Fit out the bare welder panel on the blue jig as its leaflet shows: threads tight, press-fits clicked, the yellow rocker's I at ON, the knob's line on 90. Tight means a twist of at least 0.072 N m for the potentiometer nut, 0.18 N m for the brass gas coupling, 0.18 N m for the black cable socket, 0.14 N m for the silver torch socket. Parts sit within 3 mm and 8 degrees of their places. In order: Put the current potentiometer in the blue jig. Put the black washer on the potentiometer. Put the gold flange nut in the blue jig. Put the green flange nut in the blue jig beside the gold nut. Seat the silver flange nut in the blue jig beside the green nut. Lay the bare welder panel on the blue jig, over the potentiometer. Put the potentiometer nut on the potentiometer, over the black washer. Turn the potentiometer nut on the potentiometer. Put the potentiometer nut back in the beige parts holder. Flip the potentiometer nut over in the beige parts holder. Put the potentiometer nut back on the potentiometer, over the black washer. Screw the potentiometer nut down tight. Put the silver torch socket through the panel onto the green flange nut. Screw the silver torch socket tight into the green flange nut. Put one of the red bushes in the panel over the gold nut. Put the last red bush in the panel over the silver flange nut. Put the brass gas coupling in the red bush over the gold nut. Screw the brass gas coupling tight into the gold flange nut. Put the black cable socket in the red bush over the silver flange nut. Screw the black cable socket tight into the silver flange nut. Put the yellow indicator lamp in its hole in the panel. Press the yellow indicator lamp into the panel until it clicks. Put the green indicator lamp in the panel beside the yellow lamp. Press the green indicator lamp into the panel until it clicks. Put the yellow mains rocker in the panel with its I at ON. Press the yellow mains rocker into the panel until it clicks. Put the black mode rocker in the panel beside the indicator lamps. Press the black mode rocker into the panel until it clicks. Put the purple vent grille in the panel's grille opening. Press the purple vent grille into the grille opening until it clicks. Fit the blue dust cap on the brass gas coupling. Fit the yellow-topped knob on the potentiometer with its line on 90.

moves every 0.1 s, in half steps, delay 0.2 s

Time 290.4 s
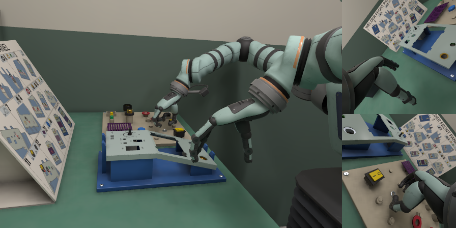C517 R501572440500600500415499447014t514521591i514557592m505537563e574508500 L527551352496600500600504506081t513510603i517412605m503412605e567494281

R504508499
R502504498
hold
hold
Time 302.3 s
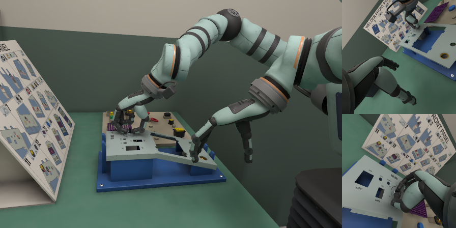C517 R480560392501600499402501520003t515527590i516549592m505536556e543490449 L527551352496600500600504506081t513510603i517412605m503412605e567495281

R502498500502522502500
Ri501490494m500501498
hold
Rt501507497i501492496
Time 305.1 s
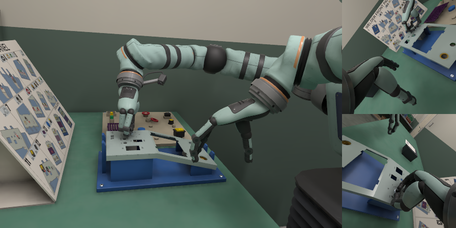C517 R479560391500600500492500400005t514526591i515549592m505537562e537516458 L527551352496600500600504506081t513510603i517412605m503412605e567494281

R504496499500508500500t500504499i500497499m500500497
R502496502500546500500i500497499
R500498502500588500500t500504499i500496498m500500497
R503498504500606500500t501505499i501495498
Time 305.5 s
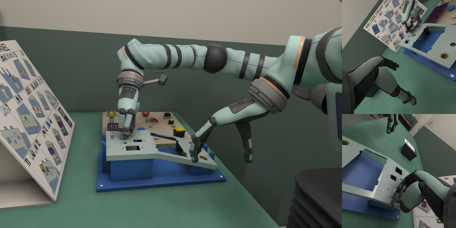C517 R479560391500600500490500401004t515526590i516549591m506537560e538516459 L527551352496600500600504506081t513510603i517412605m503412605e567494281

R503498504500608500500t501506498i501494497m500500498e518416488
R502498502498610502500i501493497m500500498
R504498501498610502500t501507497m500500498
R504498501500610502500t501508497i502492496m500500498
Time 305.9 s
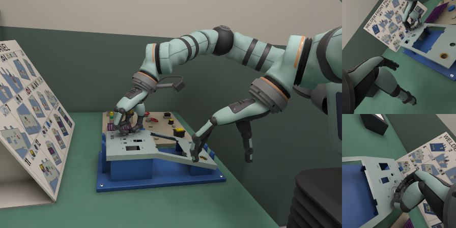C517 R479560392501600500419501441004t515527590i515549592m506537557e542502463 L527551352496600500600504506081t513510603i517412605m503412605e567494281

R504498501502610500500
R504498501502610502500t501509497i502490495m500501498e495472387
R504498499502602502500
R504498499502564502500
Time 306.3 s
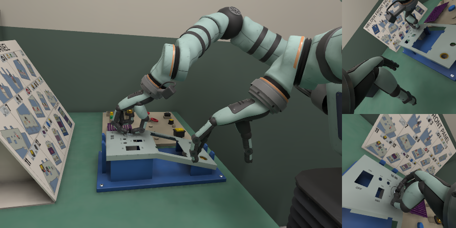C517 R480560392501600499402501521004t515527590i516549592m506537555e543489448 L527551352496600500600504506081t513510603i517412605m503412605e567494281

R504498499502524502500
hold
hold
R502498500500498500500t501507497i501492496m500500499
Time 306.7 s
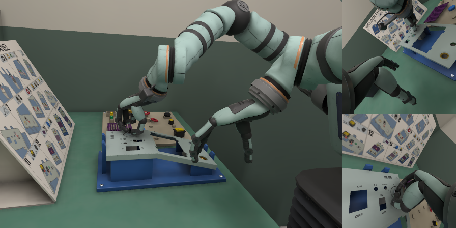C517 R480560392500600500418500557004t515527591i516549592m506538554e544486434 L527551352496600500600504506081t513510603i517412605m503412605e567494281

R502500500500488500500t500502499i500497499
R500500500500450500500t500499500i500501500m500500501
R500500500500412500500t500498500m500500501
R500500500500396500500t500497500i500502500e498532600
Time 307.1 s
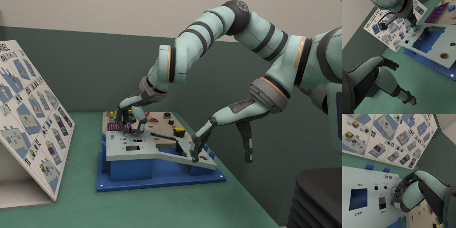C517 R480560392500600500413500549004t514527590i516549592m506538553e544486434 L527551352496600500600504506081t513510603i517412605m503412605e567494281

R500498500500390500500t500497500i500503500
R502496500500390500500t500496500i500504500
R502496502498390500500
R500496500498390500500t500499500i499503499m500499503
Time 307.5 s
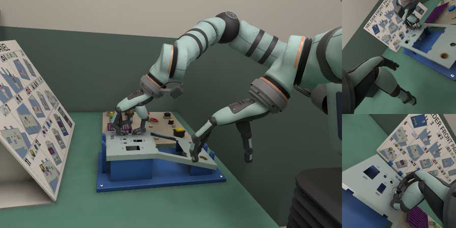C517 R480560391501600501404501473008t515524590i516552592m506538554e543492454 L527551352496600500600504506081t513510603i517412605m503412605e567494281

R498496500498392500500t500502500m500500505
R500496500498392500500t500502500m500500505
R504498497498396500500m500500505
R504498497496434501500m500499504
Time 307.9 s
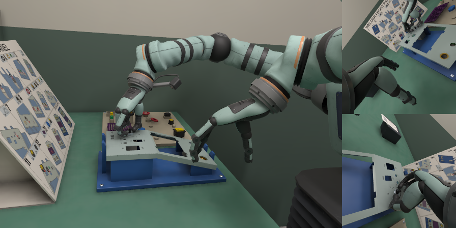C517 R479560391500600502454501411011t514523590i515555591m506537558e541507464 L527551352496600500600504506081t513510603i517412605m503412605e567494281

hold
R504496501500496500500
hold
hold
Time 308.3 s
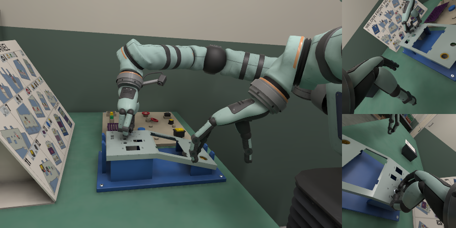C517 R479560391499600500492499400010t514524590i515555591m506537562e538517459 L527551352496600500600504506081t513510603i517412605m503412605e567494281

Rt500502500i500498500
Rt500504500i500495500
Rt500504500
R504496499i500495500
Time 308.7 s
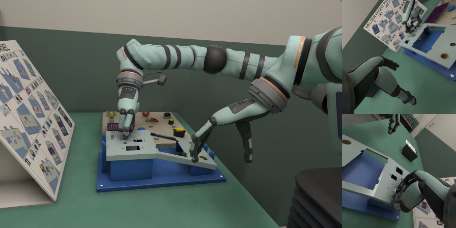C517 R479560391499600500493500400008t514525590i515554591m506537562e537517458 L527551352496600500600504506081t513510603i517412605m503412605e567494281

Rt500497500i501495500
Rt500497500i500497500
Rt501502498i501498498
Rt501504498i501498498m500500498
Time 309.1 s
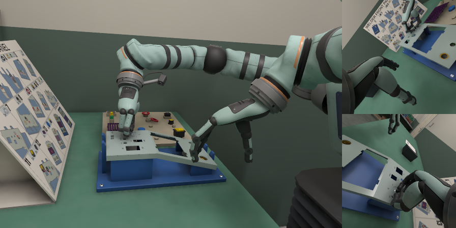C517 R479560391499600500493500400005t514525591i515549592m506537562e537517458 L527551352496600500600504506081t513510603i517412605m503412605e567494281

R502498502500508500500t501505498i501497498m500500497
R502498502500548500500i500496498e508476521
R500496502500588500500t500505499i500495498m500500497
R503496504500606500500i501494498m500500497
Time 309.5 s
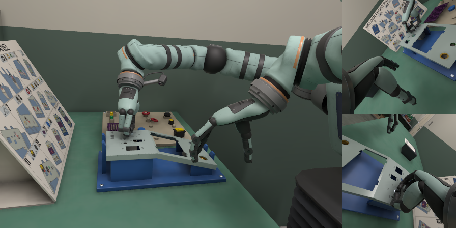C517 R479560391500600500485500401004t515526590i516549591m506537560e538516459 L527551352496600500600504506081t513510603i517412605m503412605e567494281

R505498503498608500500t500506498i501493497e520412490
R504498501498606500500t500507498m500500497
R504498501500606500500t501507497i502492496
R504498501500608502500
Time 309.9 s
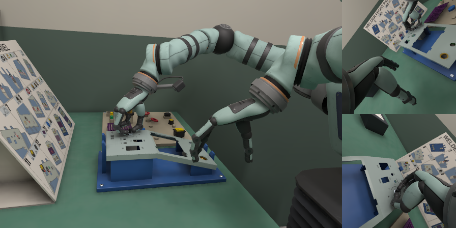C517 R479560392500600500426500433004t515526590i515549592m506537557e543501463 L527551352496600500600504506081t513510603i517412605m503412605e567494281

R504498501500610502500t501508497i502490495m500501498
R504498499502610502500
R504498499502606502500e496488382
R504498497502568502500
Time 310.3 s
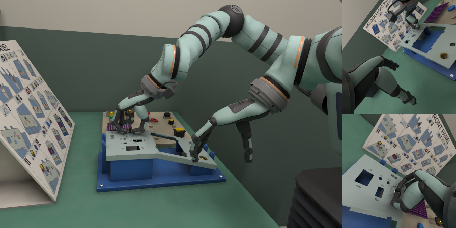C517 R480560392501600499402501519004t515527590i517549592m506537554e544488448 L527551352496600500600504506081t513510603i517412605m503412605e567494281

R504498497502526502500
hold
hold
R502498500
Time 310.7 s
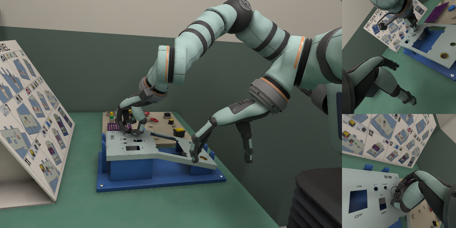C517 R480560392500600499418500557004t515527590i516549592m506538554e544485432 L527551352496600500600504506081t513510603i517412605m503412605e567494281

Rt501507497i501492495m500500499
R502498500500498500500t500503499i500497498
R502498500500490500500t500499500i500501500m500500501
R502500500502456500500m500500501
